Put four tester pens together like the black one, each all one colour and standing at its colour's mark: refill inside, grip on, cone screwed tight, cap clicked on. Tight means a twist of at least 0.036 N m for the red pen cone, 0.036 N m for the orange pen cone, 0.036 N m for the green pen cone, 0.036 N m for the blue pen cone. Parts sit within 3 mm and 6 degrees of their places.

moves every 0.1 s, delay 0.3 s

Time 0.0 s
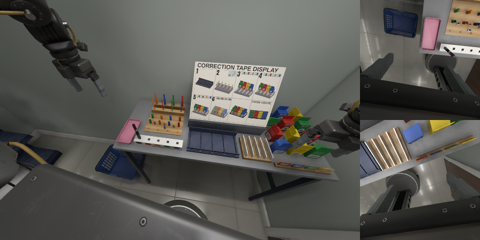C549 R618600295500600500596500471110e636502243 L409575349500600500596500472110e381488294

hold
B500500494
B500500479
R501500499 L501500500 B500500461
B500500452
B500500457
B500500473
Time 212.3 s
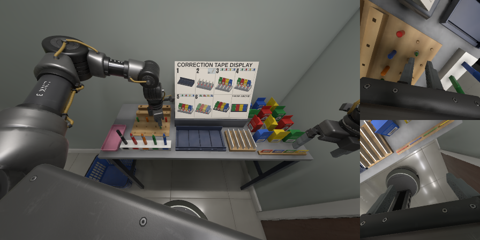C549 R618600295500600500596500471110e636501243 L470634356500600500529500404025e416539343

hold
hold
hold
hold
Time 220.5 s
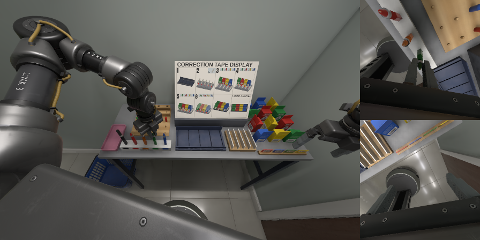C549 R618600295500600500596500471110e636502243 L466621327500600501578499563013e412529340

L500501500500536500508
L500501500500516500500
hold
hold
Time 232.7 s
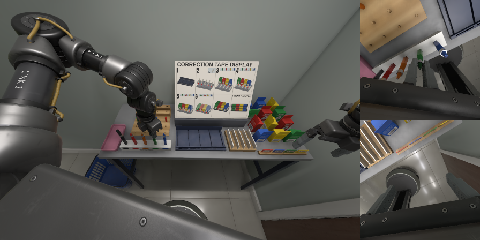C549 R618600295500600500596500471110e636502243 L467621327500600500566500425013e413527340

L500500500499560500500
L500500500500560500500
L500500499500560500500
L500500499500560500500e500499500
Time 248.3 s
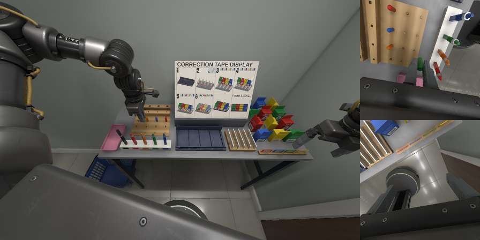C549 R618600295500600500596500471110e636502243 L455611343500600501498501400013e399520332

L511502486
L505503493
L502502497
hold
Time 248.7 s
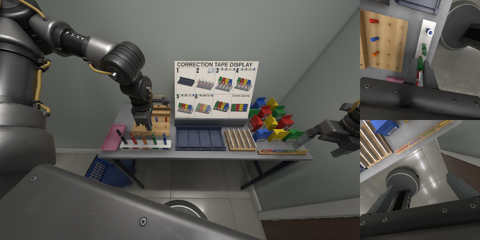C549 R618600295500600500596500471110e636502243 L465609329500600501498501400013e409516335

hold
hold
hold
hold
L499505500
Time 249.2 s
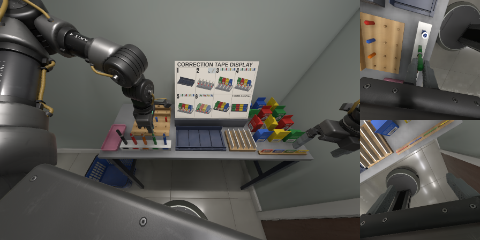C549 R618600295500600500596500471110e636502243 L466610327500600500498500400013e411517335

L499509500
L499513500
L500513500
L500511500
L500507500
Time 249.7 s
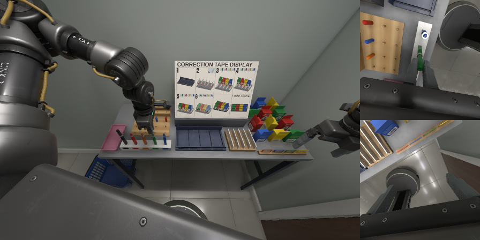C549 R618600295500600500596500471110e636502243 L466612327500600500498500400013e411518336

L500505500
L500505500
hold
hold
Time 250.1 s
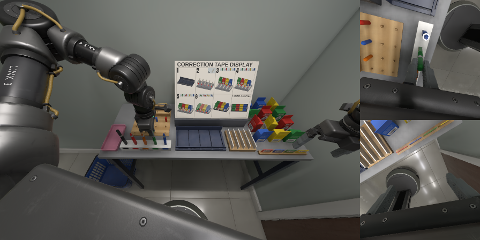C549 R618600295500600500596500471110e636502242 L466616327500600500498500400013e412521337

L500501500
L500499500e501495499
L500497500
L500496500
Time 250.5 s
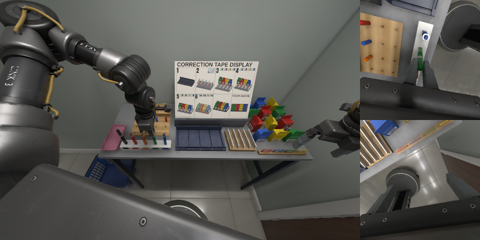C549 R618600295500600500596500471110e636502243 L466616327500600500498500400013e412522338

hold
hold
hold
L500501500500497500500
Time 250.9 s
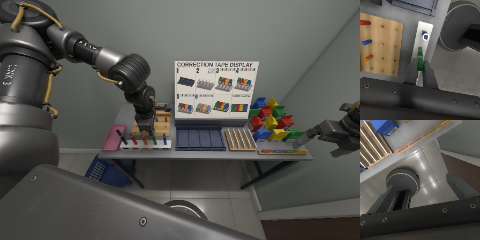C549 R618600295500600500596500471110e636502243 L466616327500600500498500400013e412520337

L500503500500494500512
L500503500500495500500
hold
hold
hold
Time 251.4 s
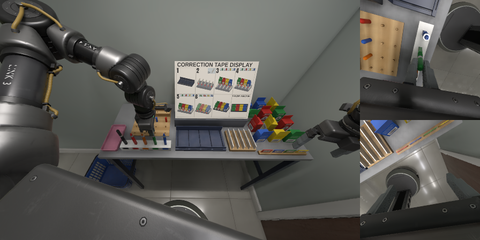C549 R618600295500600500596500471110e636502243 L466616327500600500501500400013e412521337

hold
L499493499
L499484500
L499470503
L497462507500501500500
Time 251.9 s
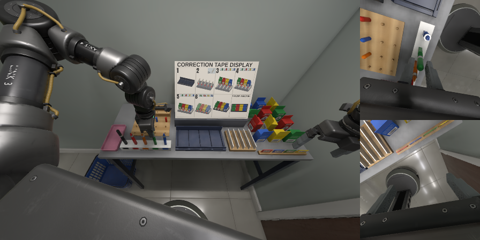C549 R618600295500600500596500471110e636502243 L466617327500600500503500400025e412521338

L490473522
L483493537500501500500
L479514545499501500500e484513499
L479524547e490518503
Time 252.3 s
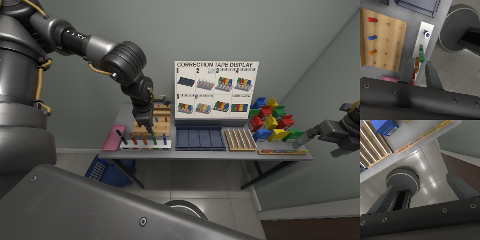C549 R618600295500600500596500471110e636502243 L466606328500600500503500400025e409514334

L481531544500501500500
L482533541501502500500
L482535540
L482536539501501501500
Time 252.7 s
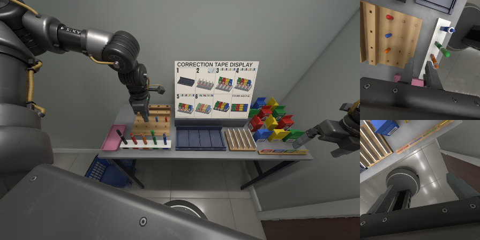C549 R618600295500600500596500471110e636502242 L459608344500600499501499400025e403517333

L483538538501501501500
L485538535
L488531527501501500500
L492522518
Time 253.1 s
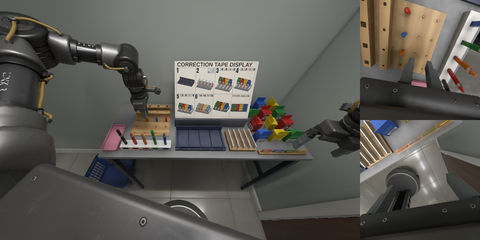C549 R618600295500600500596500471110e636502243 L452621360500600499500499400025e402527336

L496513509e503504502
L499507504e502501501
L500503501
hold
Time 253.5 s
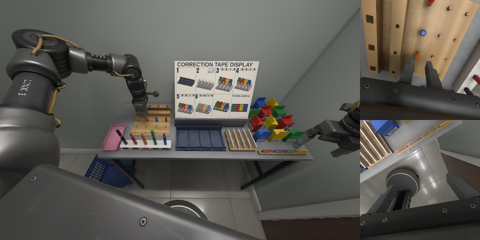C549 R618600295500600500596500471110e636502242 L447633371500600499498499400025e404536339

hold
hold
hold
L500506500
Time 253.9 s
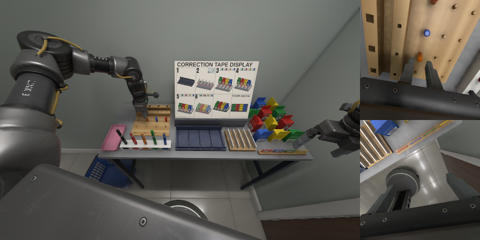C549 R618600295500600500596500471110e636502243 L447635372500600500498500400025e405536339

L500512500
L500519500
L499521500e498520502
L500517500e496518501
L499510500
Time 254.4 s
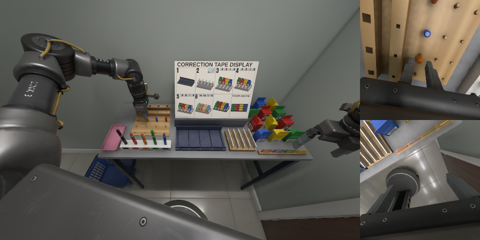C549 R618600295500600500596500471110e636502243 L447638372500600500498500400025e405538340

hold
hold
hold
L500500500500501500475
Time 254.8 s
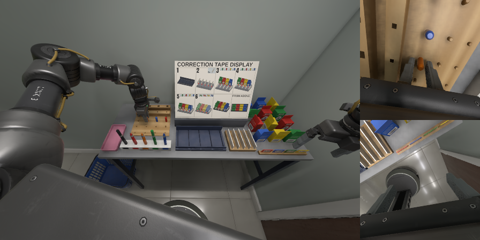C549 R618600295500600500596500471110e636502242 L447644372500600500498500400025e405544340

hold
hold
hold
hold
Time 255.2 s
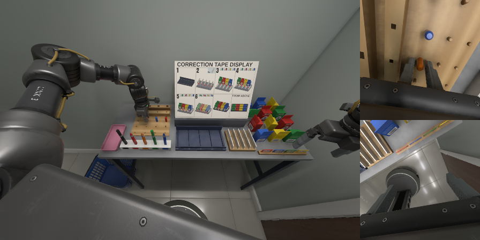C549 R618600295500600500596500471110e636502243 L447644372500600500498500400025e405544340

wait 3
L500493500
L500483499
L501468497
L502458492
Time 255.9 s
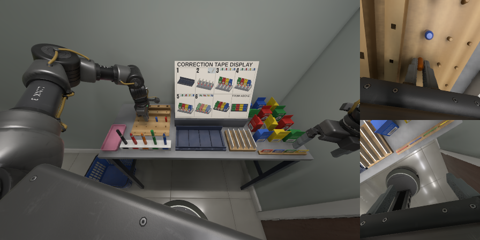C549 R618600295500600500596500471110e636502243 L447644372500600500497500400013e405544340

L504458477
L505465462e485477489
L507469452e484478488
L507470451e487480489
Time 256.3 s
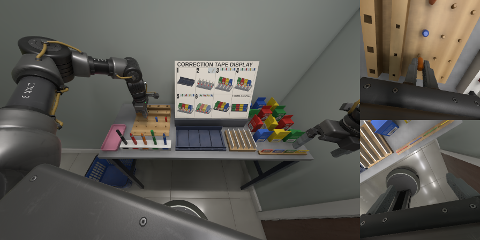C549 R618600295500600500596500471110e636502242 L447633371500600500497500400013e403538338

L508471450e490481490
L508473450e495475490
L508476449e500471490
L508479451e503474492
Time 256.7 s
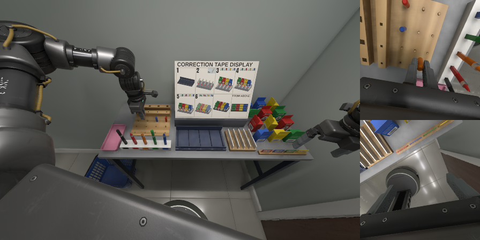C549 R618600295500600500596500471110e636502243 L450620355500600501497501400013e397529334

L506487459e504483495
L504496472
L502502485
L501504494
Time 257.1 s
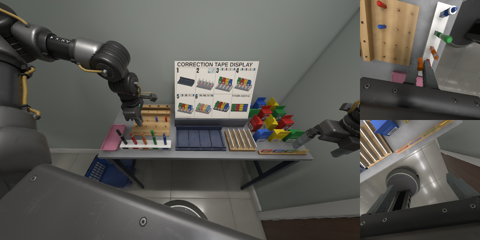C549 R618600295500600500596500471110e636502243 L452610335500600501497501400013e396519330

L501503499
hold
hold
hold
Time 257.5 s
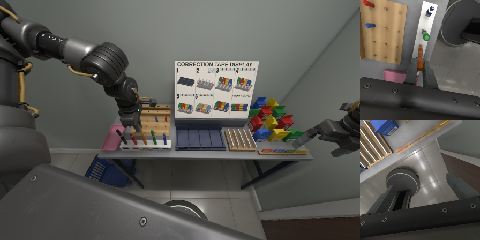C549 R618600295500600500596500471110e636502242 L453609327500600500497500400013e397517330

hold
L499505500
L499510500
L499513499
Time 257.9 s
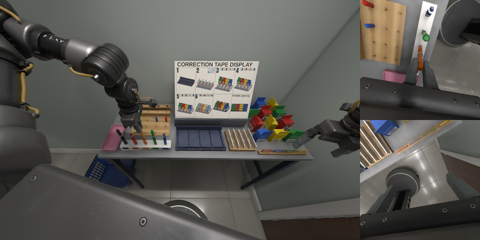C549 R618600295500600500596500471110e636502243 L453610327500600500497500400013e397517330

L500513500
L500511500
L500507500
L500505500
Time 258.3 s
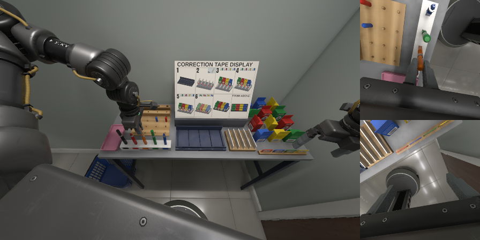C549 R618600295500600500596500471110e636502243 L453614327500600500497500400013e397520331

L500505500
hold
L499504500
L499501500
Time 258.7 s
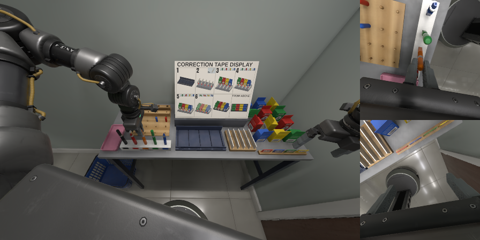C549 R618600295500600500596500471110e636502243 L453616327500600500497500400013e398522333

L499499500
L500497500
L500496500
hold
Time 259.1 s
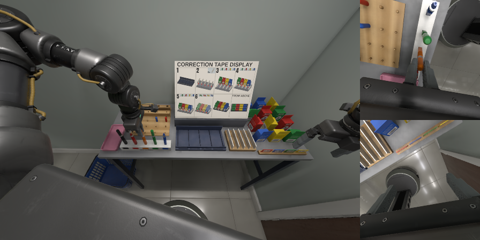C549 R618600295500600500596500471110e636502243 L453616327500600500497500400013e398522333

L500498500
hold
hold
hold
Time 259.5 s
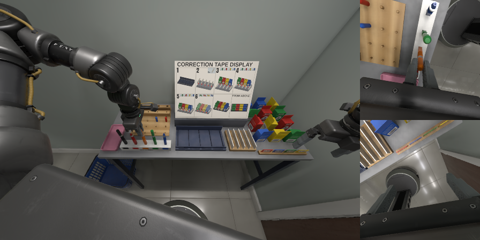C549 R618600295500600500596500471110e636502243 L453615327500600500497500400013e398522333

L500502500500496500500
L500504500500494500512
L500503500500495500500
L500501500
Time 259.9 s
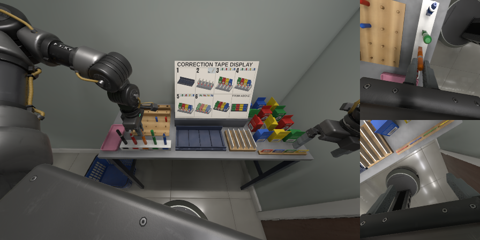C549 R618600295500600500596500471110e636502242 L453615327500600500498500400013e398522332

hold
hold
hold
L500491500
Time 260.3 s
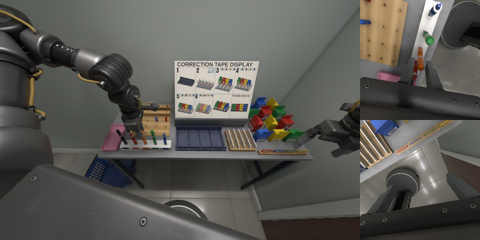C549 R618600295500600500596500471110e636502242 L453616327500600500503500400025e398522333

L500481500
L500467501e495475487
L501462505500501500500
L504483521500502500500
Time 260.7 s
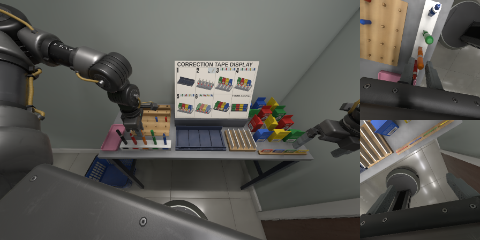C549 R618600295500600500596500471110e636502242 L453614327500600500503500400025e398522332

L507513538
L508533549500501500500
L509537552500501500500e519522518
L509537552501502500500
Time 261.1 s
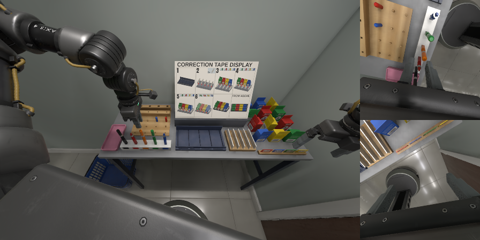C549 R618600295500600500596500471110e636502244 L454605333500600500502500400025e396514329

L509536549
L508537547501502500500
L508538547
L506533540501501500500
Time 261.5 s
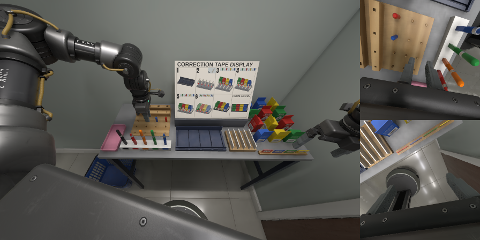C549 R618600295500600500596500471110e636502242 L458619352500600499500499400025e404523335

L505526529501501500500
L503516516
L501509506
hold
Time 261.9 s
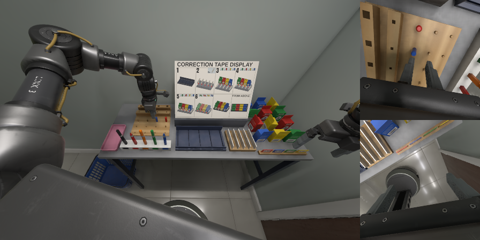C549 R618600295500600500596500471110e636502242 L461632369500600499498499400025e413533341

L500502500
hold
hold
hold
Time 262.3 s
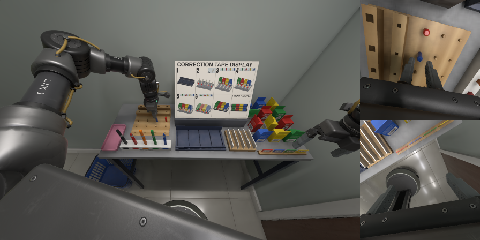C549 R618600295500600500596500471110e636502243 L462635372500600500498500400025e416537343

hold
L500505500
L500512500
L500519500e504508502
L500521500
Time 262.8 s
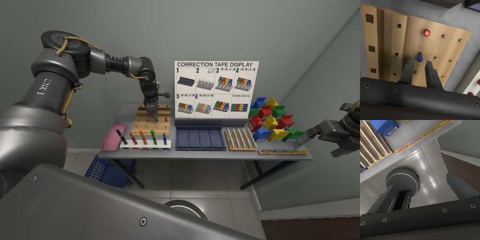C549 R618600295500600500596500471110e636502243 L462635372500600500498500400025e416537343

L500516500
L500510500
hold
hold
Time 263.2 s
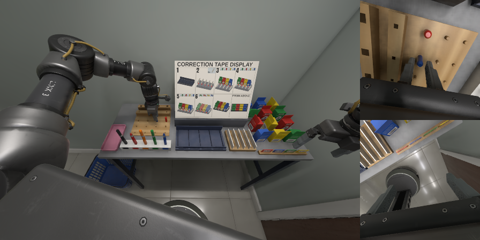C549 R618599295500600500596500471110e636502242 L462641372500600500498500400025e418540343

hold
L500500500500500500475
hold
hold
hold
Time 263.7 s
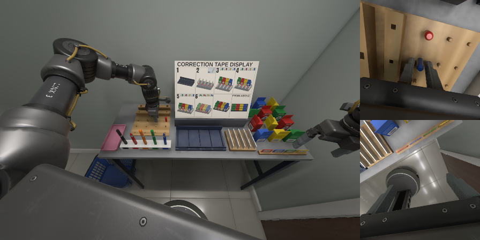C549 R618599295500600500596500471110e636501242 L462644372500600500498500400025e418542344

hold
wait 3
L499492500
L500482499
L501466497
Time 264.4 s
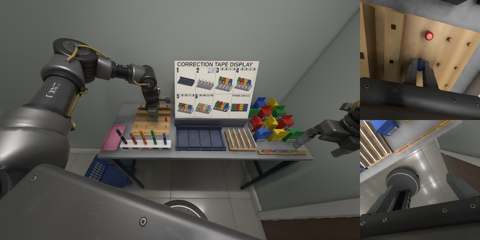C549 R618599295500600500596500471110e636501242 L462644372500600500498500400013e418542344

L503455491
L508451480
L513456468e495469492
L516463460e500473493
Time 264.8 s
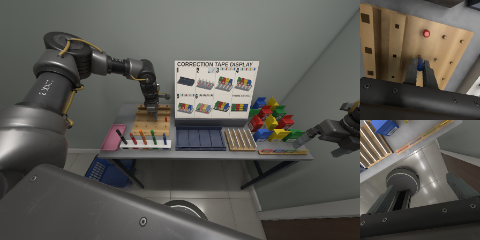C549 R618599295500600500596500471110e636501242 L462635371500600500498500400013e417538343

L518469454e502475493
L520475450
L521479448
L522484447
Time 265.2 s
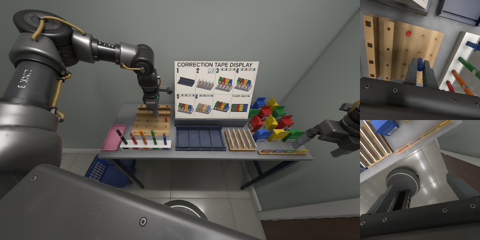C549 R618600295500600500596500471110e636502243 L467619359500600501498501400013e414526340

L520488449
L517493457
L513498468
L508502481
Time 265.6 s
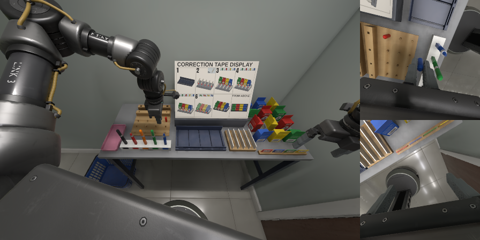C549 R618600295500600500596500471110e636502243 L475611338500600501498501400013e417519338

L504503491
L501502496
hold
hold
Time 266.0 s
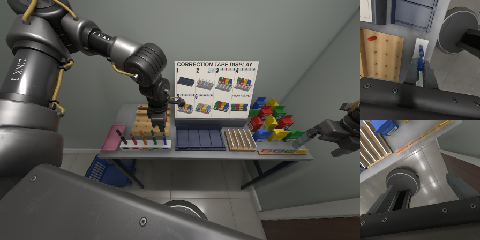C549 R618600295500600500596500471110e636502243 L479610327500600500498500400013e424517338

hold
hold
L500505501
L500510501
L500513500e504506503
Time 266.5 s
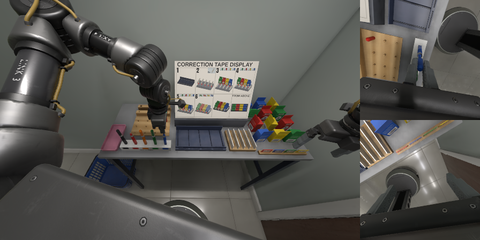C549 R618600295500600500596500471110e636502243 L480610327500600500498500400013e424517339

L500513500
L500510500
L500507499
L499505500
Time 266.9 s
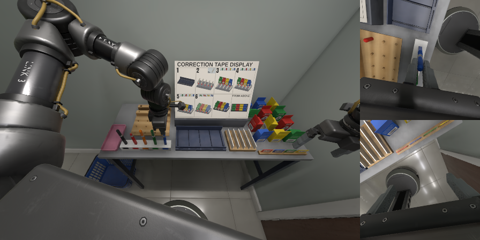C549 R618600295500600500596500471110e636502242 L480614327500600500498500400013e425519339

L499505500
L499505500
hold
L500501500
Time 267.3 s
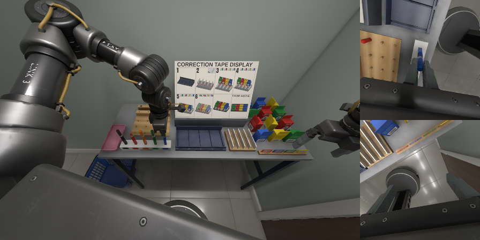C549 R618600295500600500596500471110e636502243 L480616327500600500498500400013e426521340

L500499500
L500497500
L499496500
hold
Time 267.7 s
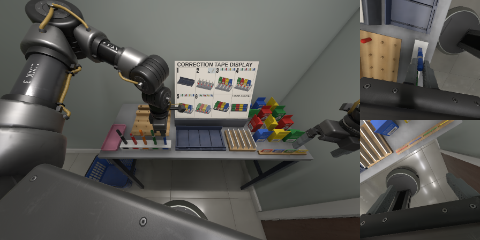C549 R618600295500600500596500471110e636502243 L480616327500600500498500400013e426521340

L500498500
hold
hold
hold
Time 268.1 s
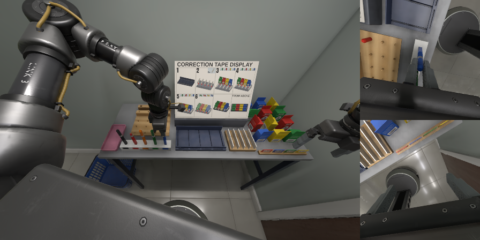C549 R618600295500600500596500471110e636502243 L479615327500600500498500400013e426520340

L500502499500497500500
L500503499500494500512
L500503500500495500500
hold
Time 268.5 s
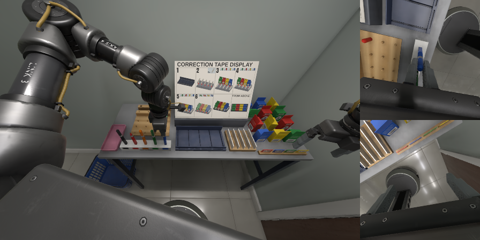C549 R618600295500600500596500471110e636502242 L480615327500600500498500400013e426520340

hold
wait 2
L499492499
L499481500
L500466501500501500500
